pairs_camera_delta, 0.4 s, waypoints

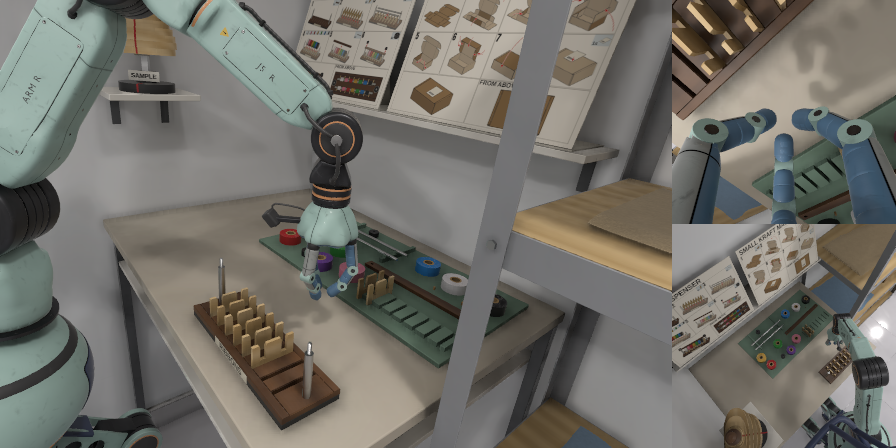R -23 105 682, -10 93 36, 50 -26 82, 17, tips 0 -16 147, 14 8 147, -14 8 147. Base. Camera 450, 8 -92 -37

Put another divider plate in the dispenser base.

position x=+30 y=-13 z=+34 rotation rx=-2.5 ry=+36.2 rz=+13.7 grip=-1 thumb thumb_x=+0 thumb_y=+0 thumb_z=+0 index index_x=-1 index_y=+0 index_z=-1 middle middle_x=+0 middle_y=+0 middle_z=+0 | base forward=+0 left=+0 turn_left=+0.0
